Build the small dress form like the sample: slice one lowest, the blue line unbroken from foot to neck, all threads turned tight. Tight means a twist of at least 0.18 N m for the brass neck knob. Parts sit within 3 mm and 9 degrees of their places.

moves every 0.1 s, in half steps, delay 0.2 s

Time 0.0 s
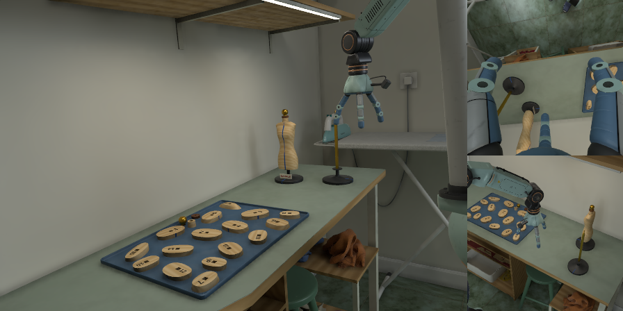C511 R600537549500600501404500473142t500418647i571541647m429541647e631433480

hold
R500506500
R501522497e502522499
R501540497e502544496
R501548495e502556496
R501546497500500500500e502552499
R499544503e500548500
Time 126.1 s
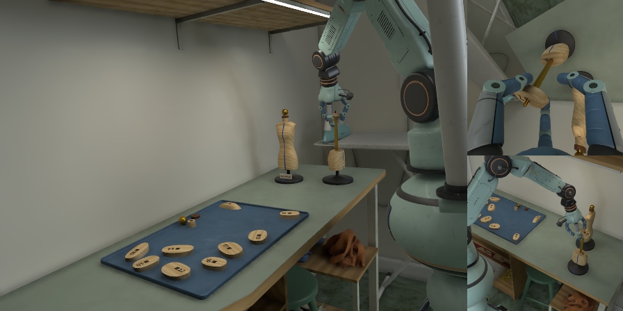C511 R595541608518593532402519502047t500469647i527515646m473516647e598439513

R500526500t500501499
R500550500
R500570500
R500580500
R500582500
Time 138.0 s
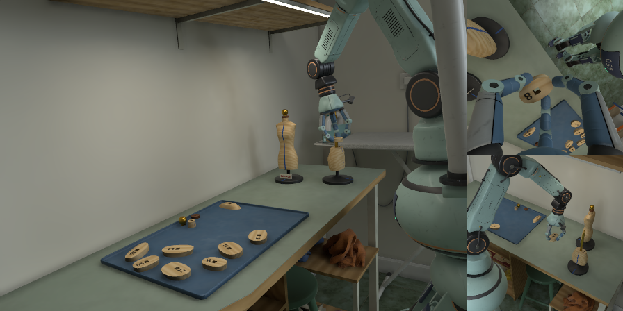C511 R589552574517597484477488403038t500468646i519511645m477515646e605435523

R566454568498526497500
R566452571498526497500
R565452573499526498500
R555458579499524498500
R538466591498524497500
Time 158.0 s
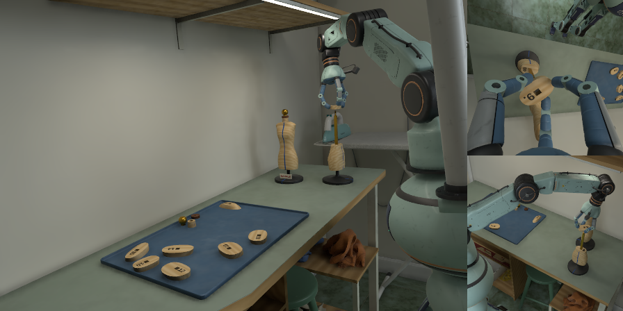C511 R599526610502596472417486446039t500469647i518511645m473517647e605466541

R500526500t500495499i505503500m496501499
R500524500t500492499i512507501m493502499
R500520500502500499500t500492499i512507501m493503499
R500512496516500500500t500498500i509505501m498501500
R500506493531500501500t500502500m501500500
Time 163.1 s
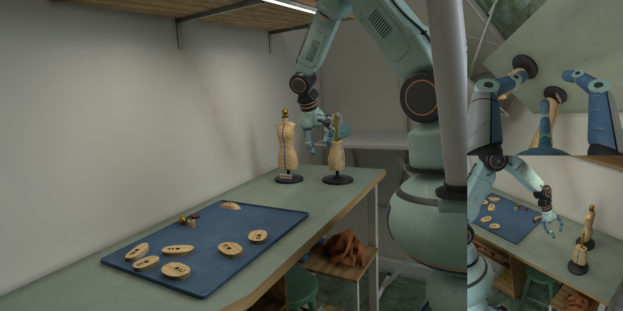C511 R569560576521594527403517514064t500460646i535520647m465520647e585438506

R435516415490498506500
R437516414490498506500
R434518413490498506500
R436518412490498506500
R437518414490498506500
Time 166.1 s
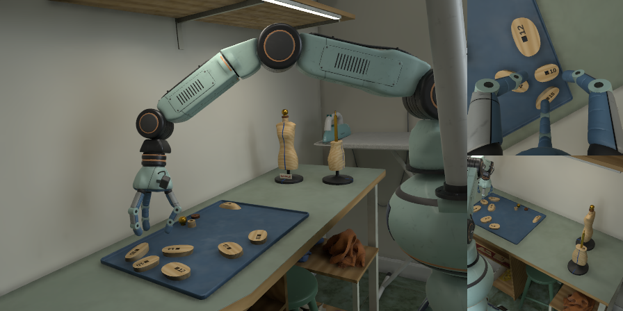C511 R441581459488596477401488501064t500460646i535520647m465520647e527485470

hold
hold
hold
R495522491500516500500i499500500m501500500
R487544482500528500500
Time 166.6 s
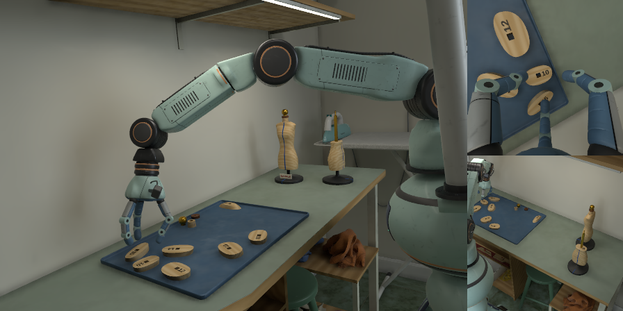C511 R437585458486596475401486502064t500460646i535520647m465520647e526490470

R487552482500520500500
R491546489
R497536495
R499524498
R500512500
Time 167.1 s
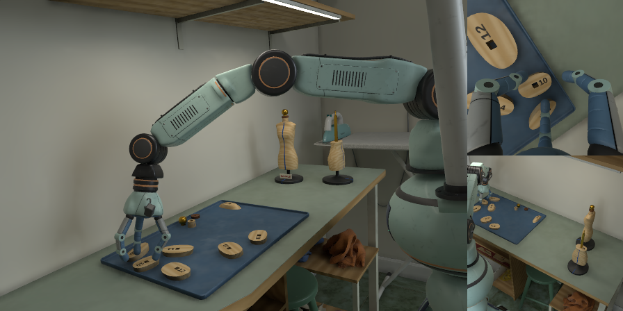C511 R435594454483596477402486515063t500460646i534520647m466520647e524497468

R500506500
hold
hold
Rt500506500i495497500m506496500
Rt500512500i489494500m511493500
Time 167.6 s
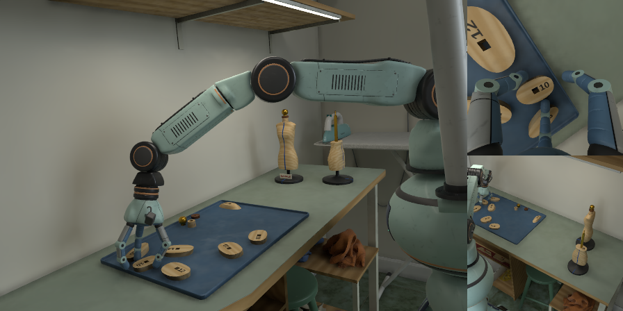C511 R435599454483596477402486515063t500460646i534520647m466520647e523500467

Rt500512500i489494500m511493500
Rt500505500i496497499m501499499
Rt500501498i499499498m504496497
Rt500503498i498499498m506493496
Rt500503498
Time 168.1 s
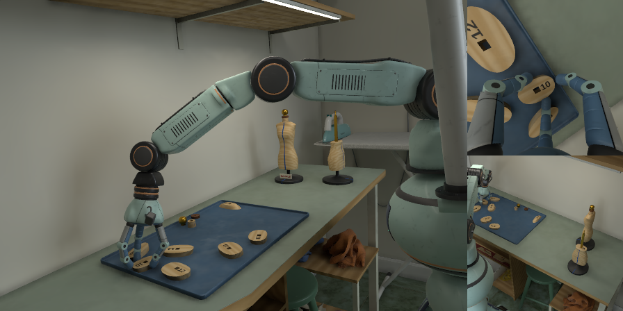C511 R435598454483596477402486515047t500468647i524514646m472519648e523500467

Rt500508498i495497499m507493498
hold
hold
Rt500507499m506492499
R500498500m506491498
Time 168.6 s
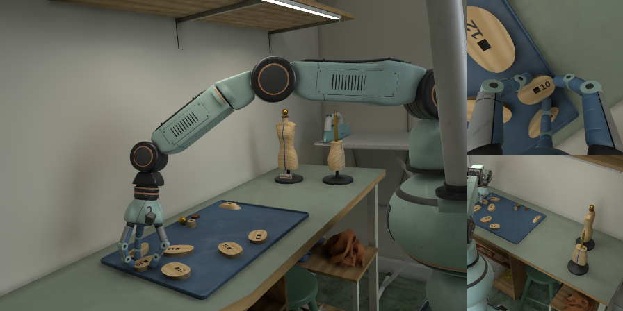C511 R435598454483596477402486515042t500468646i520512645m474518646e523500467

R500486500
R504470502
R519450510500504500500
R540436521501508497500m505490498
R564442535501516495500
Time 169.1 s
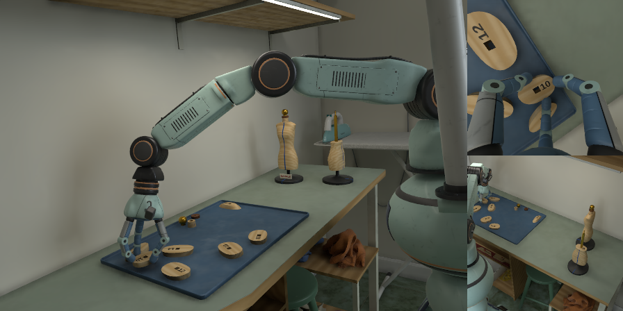C511 R436594454483596477402486515042t500468647i520511644m474518647e524497468

R580456544501522495500
R588466549500524493500
R590472552502526492500
R590476552502528492500
R589478555502530492500
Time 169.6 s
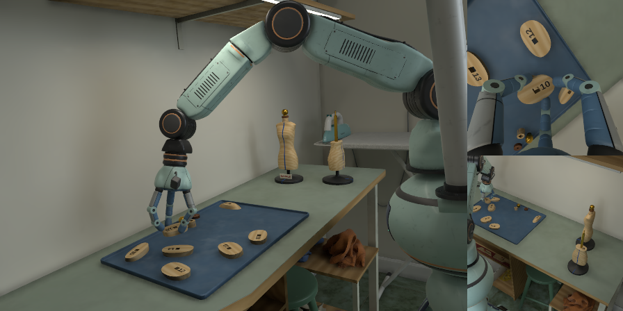C511 R455581466483597481406489533042t500467647i520511644m473517647e534470473

R587478556502532492500
R586478557502532492500
R585478560502532492500
R584476563502532492500
R581474565503534494500
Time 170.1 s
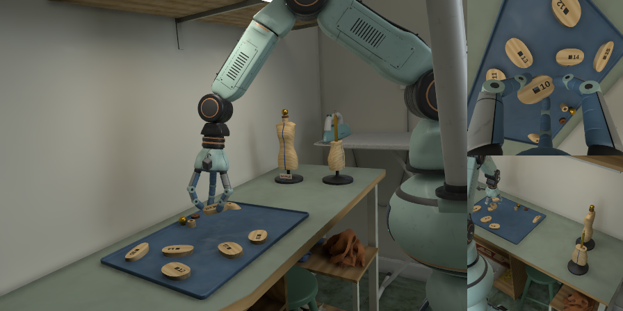C511 R477575480484598487418494556042t500467647i520511644m473517647e548453479

R578474564503534494500
R577474567503534494500
R576472569504534495500
R573470571504536495500
R570468570504536495500
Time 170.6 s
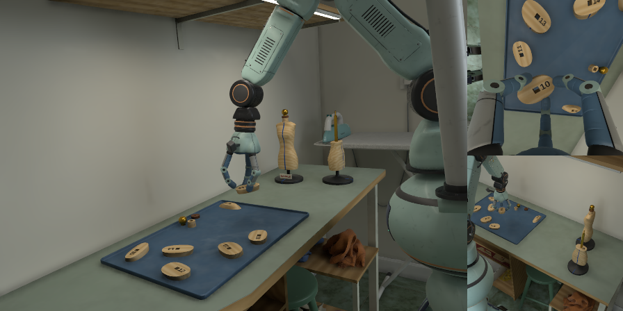C511 R500569498486599494439496579042t500467647i520511644m473517647e563441484

R569468573504536495500
R569468573504534495500
R568466574503534498500
R566466575504536500500
R566466575506536499500
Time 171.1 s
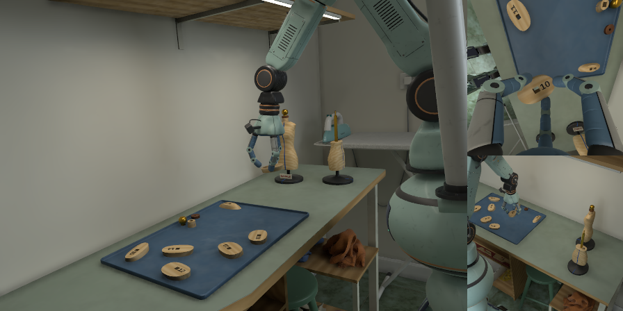C511 R521559520488599502472494596042t500467647i520511644m473517647e577433487

R564464576505534497500
R564464576504534500500
R565464578504534500500
R565464578505534501500
R566466575505534501500
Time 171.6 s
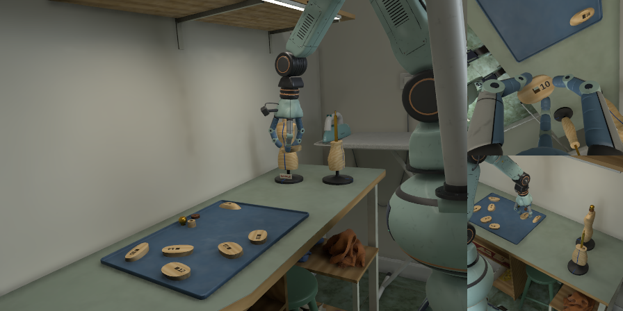C511 R540549541489599510505491599042t500467647i520511644m473517647e589429487

R566466575505532501500
R566466575505530501500
R568466574505530501500
R568466574505530501500
R569468573505530501500
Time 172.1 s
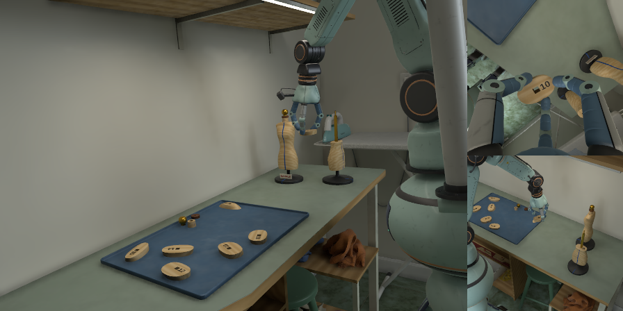C511 R558540562491598516535488593042t500467647i520511644m473517647e596428489

R569468573506528503500
R569468573506528503500
R571470572505526504500
R571472572504524502500
R569472573504524502500
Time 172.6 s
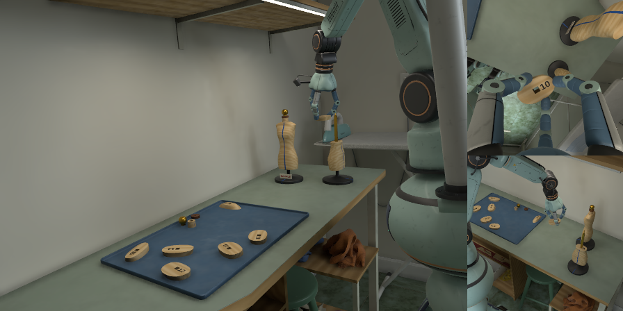C511 R578530583493597523560486579042t500467647i520511644m473517647e600428493

R565474569505522504500
R558480561505518504500
R541486543503512501500
R524492526502506499500
R510496513
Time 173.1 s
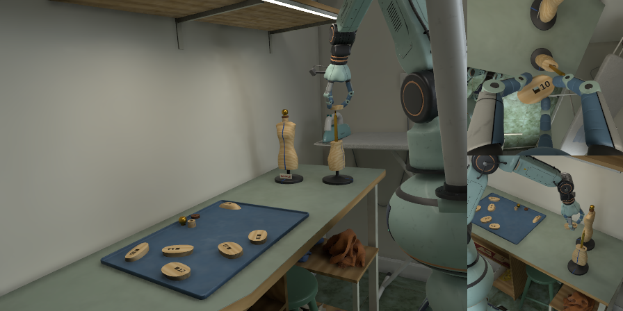C511 R595524601494596527574487565042t500468647i520511644m473517647e604431503

R502498503503502501500
hold
hold
B500499500
B500495500
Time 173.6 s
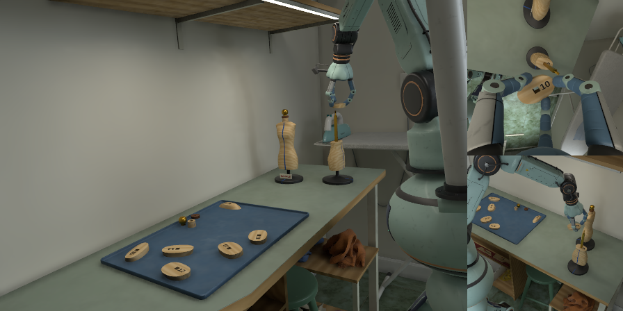C511 R597523604494596528576486564042t500467647i520511644m473517647e605432505

B500487500
B500479500
B499474500
B499475500
B500480500
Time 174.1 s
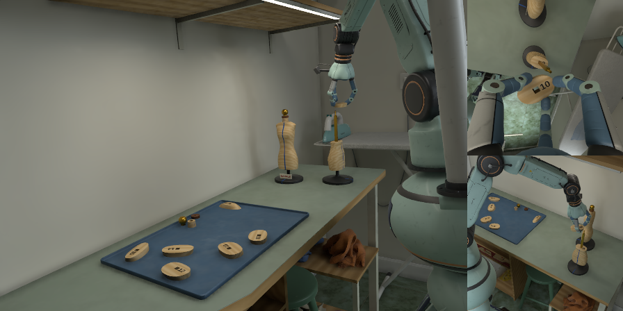C511 R601523609494596528576486564042t500467647i520511644m473517647e608432509

B500487500
hold
hold
hold
R500500500
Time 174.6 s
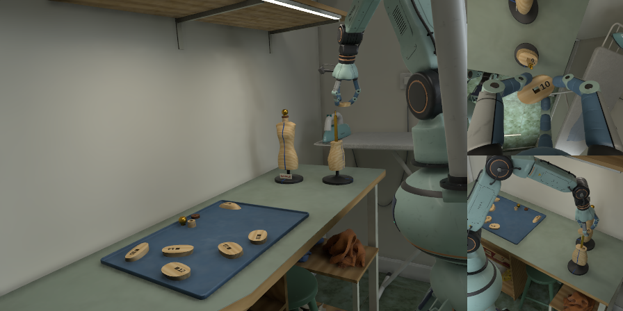C511 R606523615494596528576486564042t500467647i520511644m473517647e614432516

hold
hold
hold
hold
R477504508498506504500i501501500m505492498
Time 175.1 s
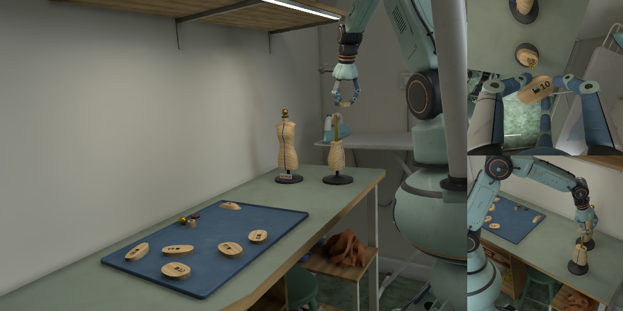C511 R606523615494596528576486564042t500467647i520511644m473517647e614432516

R458508515495510507500t500506498m504492498
R464510514496508505500t500505498i502501501m504493498
R479510507i502501501
R492512502i502501501m504494498
R498516501t500505499
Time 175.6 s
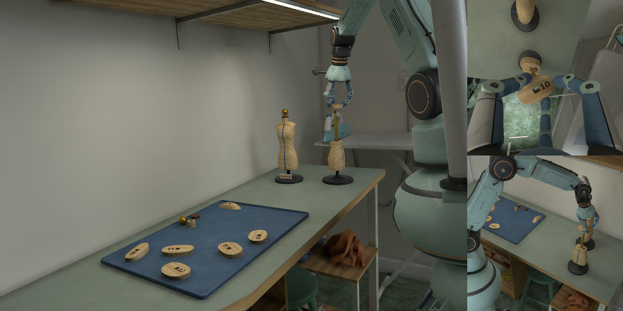C511 R599525617493596526580490560043t500467647i521512645m473517647e612434520

R500524500m503494498
R500528500t500503499m503496499
R500524500t500501500m501499500
R500516500497500499500t500499500m499501500
R499510503485500497500t500497500i503502500m497501500
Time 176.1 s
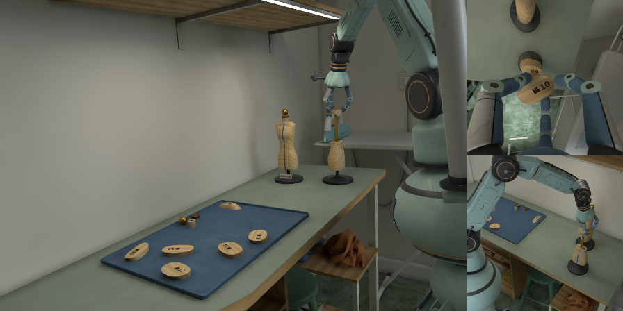C511 R598530617493596526580490560045t500467647i522513645m472517647e611436522

R500508507472502495500t500495500i505503500m495502500
R499510510465504495500t500494500i509505501m494502500
R499512510463504496500t500498500i508505501m497501500
R500512509463504496500i506504501
R500514507465504495500i504502500m500500499
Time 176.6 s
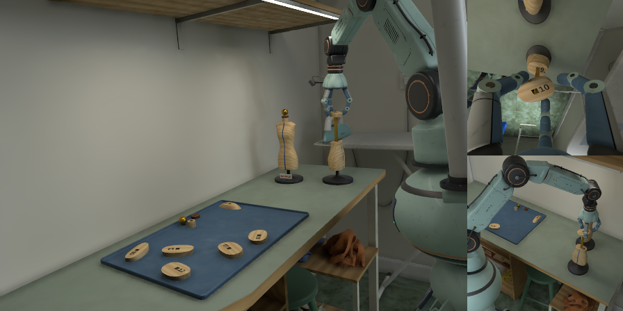C511 R598534618496600504581500559057t500461647i528516646m467519647e610443531

R500518507464504493500i502501500
R500520507462504494500t500506499i496497500m505497499
R500522507463504496500t500506500i496498500m504497500
R501524506468504496500i496498500
R501518502479502496500t500505500i496498500m504498500
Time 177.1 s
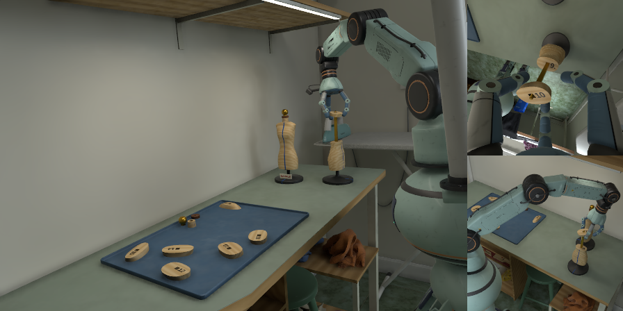C511 R598538619501595470583516553056t500464647i531518646m469518646e609464551

R500508500493502500500t500505500i496498500m504498500
R503502498498516501500i496498500m504498500
R508502498500530500500t500503499i497498499m504498499
R509500500500536500500t500501500i499499500m502499500
R509498500500538500500
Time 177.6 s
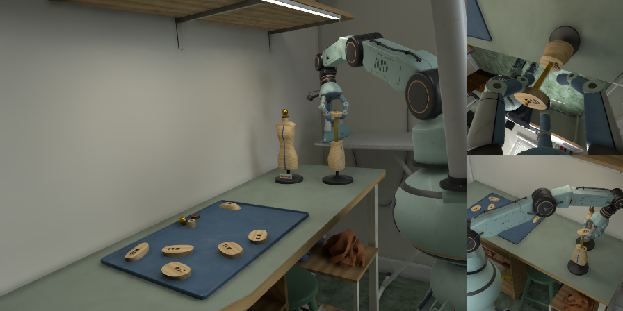C511 R599541619499591458588521543042t500472647i525515646m474515646e610481560

R508500498500538500500
R509500495500536500500t500499500
R509500495500536500500
R507500496500538500500
R507500496500536500500
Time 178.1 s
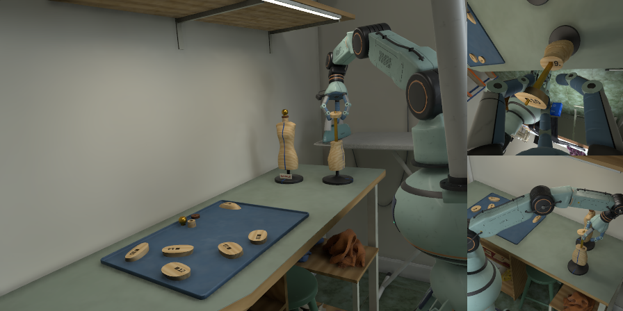C511 R601541619484591461597521509041t500472647i525514646m476514646e615475558

R507502496502534499500
R505512497502522499500
R502524499
R500548500
R500570500
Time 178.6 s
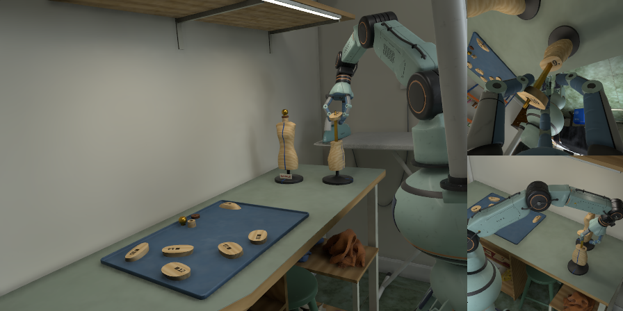C511 R602543618475591467596521482041t500471647i525514646m476514646e618467554

R500580500
R500576500t500494500i505503500m494503500
R500552500t500491500i507504500m492504500
R500530500i507504500
R500512500t500496500
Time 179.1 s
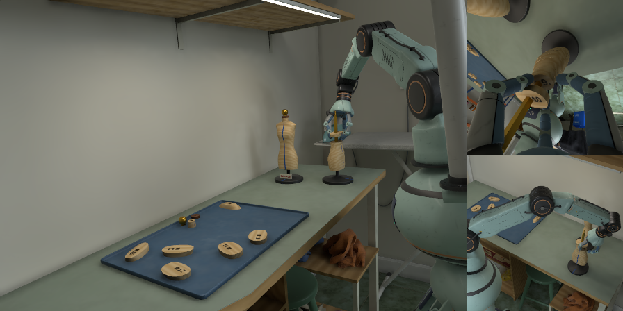C511 R602560618475591467596521483043t500470647i525515646m475515646e618473557

R500506500
hold
R500502500
hold
hold
hold
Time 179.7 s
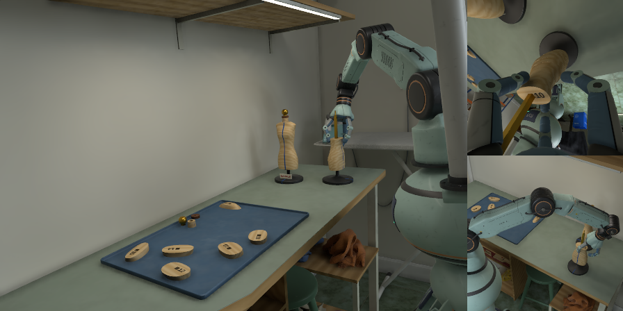C511 R602564618475591467596521483059t500463647i532519646m468518647e618475558

R506492506
R513482515
R524470530
R525456536501496502500t500495500i505503500m495503500
R497440511506480506500
R464430477511460512500i504502500
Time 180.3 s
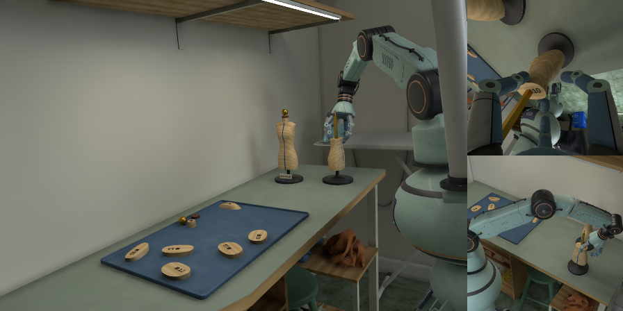C511 R605560622475591467596520483059t500463647i532519646m468518647e620478559

R444438451513450515500
R439456441513446515500
R438470436513444515500
R440480435513444515500
R441488433513446515500
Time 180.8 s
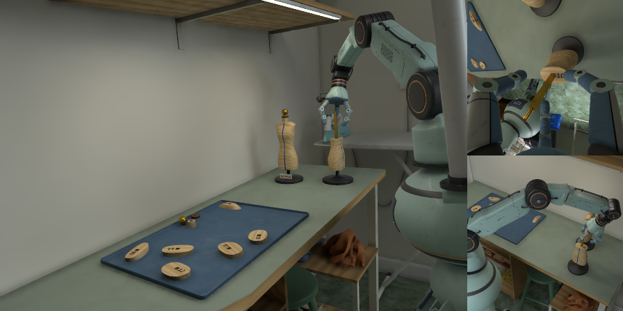C511 R598546617476592467594530515069t500458647i537521646m463521646e615465552

R445494432512446516500
R448502433512444516500
R450510432512444516500
R452516433511444515500
R453520434511444515500
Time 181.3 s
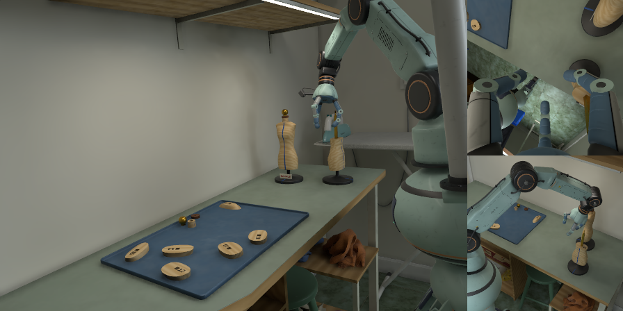C511 R582542598480593468568536564069t500458647i537521646m463521646e606450538

R456524435511444515500
R457526433509444516500
R459528432509444516500
R459530432509444516500
R460532433509444516500
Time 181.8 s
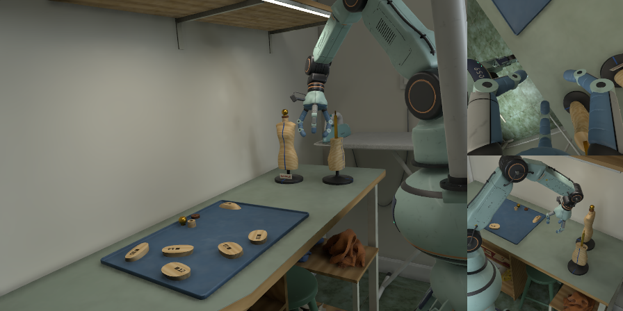C511 R568548578484594469514534593069t500458647i537521646m463521646e600443528

R459532432509444516500
R459532429508444514500
R458532427508444514500
R457530428506444515500
R454530427506444515500
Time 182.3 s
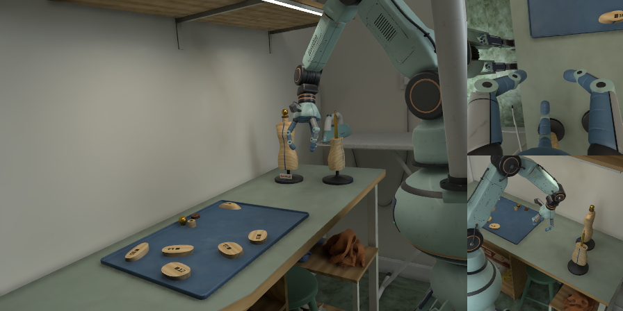C511 R557557558488595470459523588069t500458647i537521646m463521646e593440520

R451530422506444515500
R450528420506444515500
R447524415503444514500
R444522414503444514500
R440520410503444514500
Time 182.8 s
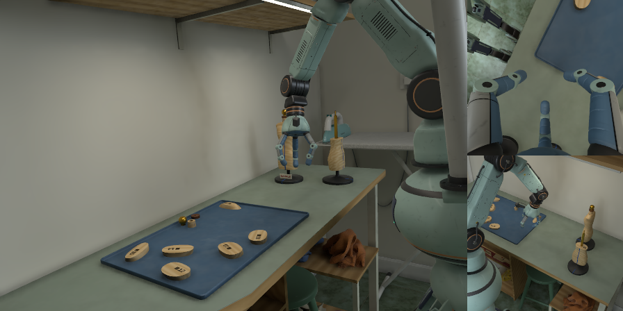C511 R544566537492595471416509554069t500458647i537521646m463521646e585440513

R435520406503444514500
R431520403503444514500
R431520403503448514500
R431524403501452513500
R433528407500454512500
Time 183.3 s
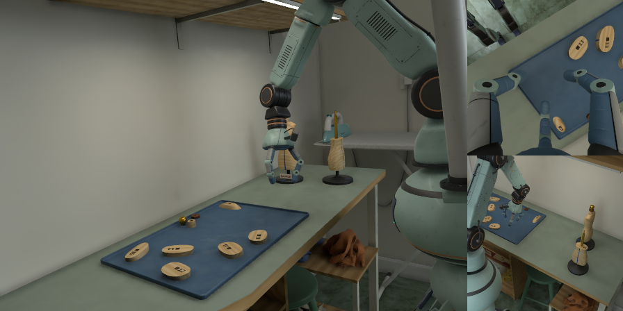C511 R527572512496596471400497503069t500458647i537521646m463521646e574442504

R438538416501460511500
R448542429500468509500
R464536454500478507500
R482528476500486504500
R493516492
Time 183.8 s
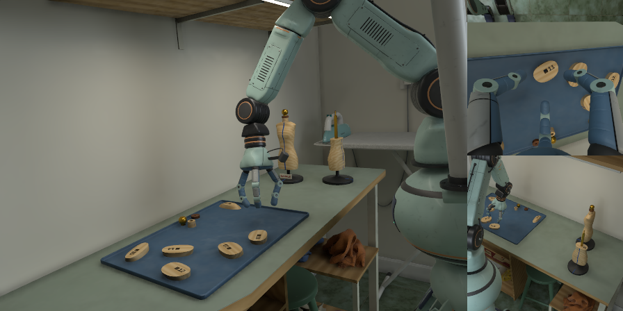C511 R511580489498596472407488465069t500458647i537521646m463521646e560450494

hold
R500500500
hold
R499504498500502500500
R500524488500514500500
R499544478500526500500
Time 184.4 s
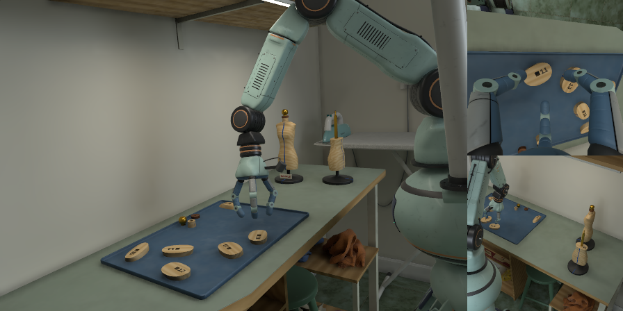C511 R507585484498596472411486457069t500458647i537521646m463521646e557453493

R500550479500520500500
R499546487
R499534494
R501524497
R502514499
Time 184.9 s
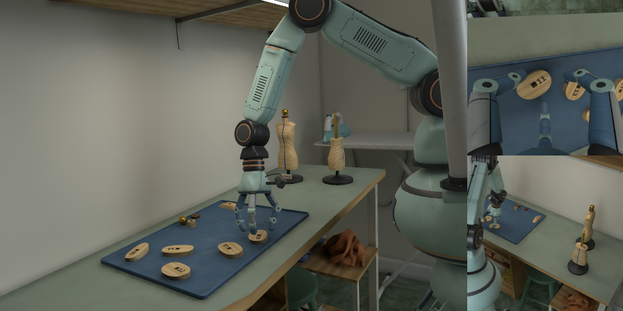C511 R507595480495596472406486469069t500458647i537521646m463521646e551459492

R500506500
hold
R500500500
Rt500512500i490494500m510494500
hold
Rt500512500i490494500m510494500
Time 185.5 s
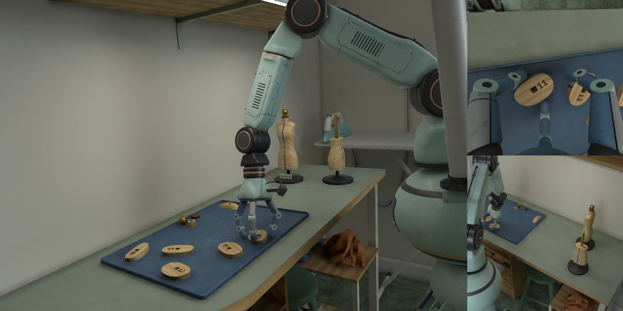C511 R507599479495596472406486469069t500458647i537521646m463521646e550461492

Rt500501499i500500499m502498499
Rt500503498i498499499m505494498
Rt500504498i498499499m506493497
Rt500508498i495497499m508493498
Rm507493498
